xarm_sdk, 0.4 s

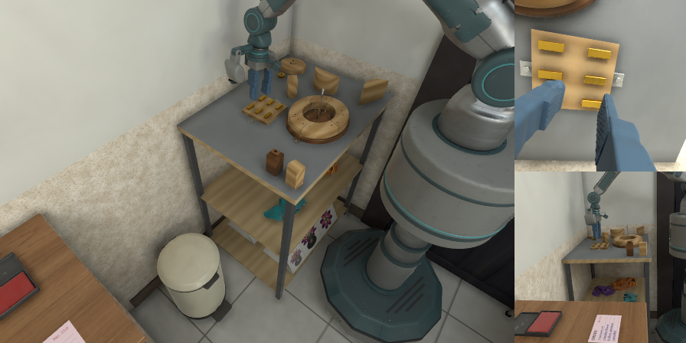R 609 259 81, -2 11 -99, -10 99 11, 42. Base. Camera -133 792 705, 54 -39 -75, -59 -81 0
arm.set_servo_cartesian([609.5, 259.4, 81.0, 173.7, -0.3, -174.5])
arm.set_gripper_position(400)
base.move(0.0, 0.0, 0.0)

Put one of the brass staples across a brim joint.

arm.set_servo_cartesian([627.8, 279.3, 50.9, 173.0, -0.1, -166.5])
base.move(0.0, -0.1, 0.0)
